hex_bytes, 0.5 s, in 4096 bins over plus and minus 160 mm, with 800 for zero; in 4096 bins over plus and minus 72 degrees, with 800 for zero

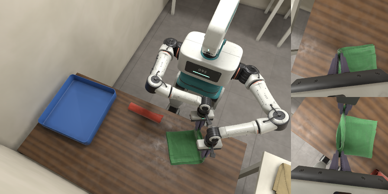R 307 1274 474, 2 98 -17, -100 1 -6, 8. L 324 1276 303, 1 98 -17, -100 0 -6, 9. Base. Camera 1371, -2 87 48, 100 2 0

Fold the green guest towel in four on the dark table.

80996D7C0800800800F5D80F9807C1800800800FFF800800800
